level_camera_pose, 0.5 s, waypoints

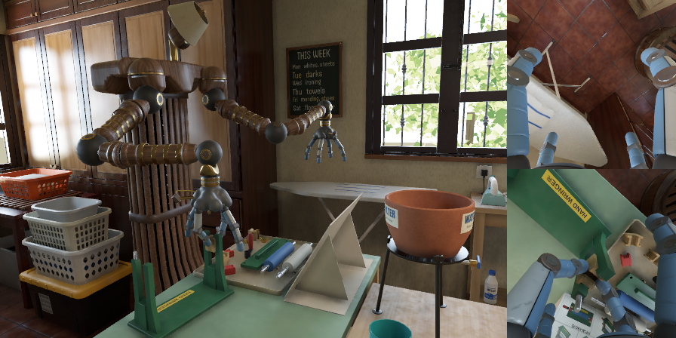R -147 418 1135, -2 100 -1, 61 2 79, 22, tips 0 -21 177, 115 0 177, 0 21 177, -115 0 177. L 396 298 2075, 0 100 0, -47 0 -88, 195, tips 0 110 179, 110 0 179, 0 -110 179, -110 0 179. Base. Camera 596, -1 17 99, 100 4 0
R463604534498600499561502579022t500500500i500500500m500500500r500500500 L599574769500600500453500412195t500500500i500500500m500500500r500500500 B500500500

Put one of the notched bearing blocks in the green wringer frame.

R463618534499600499561502579008t500511494m500485492
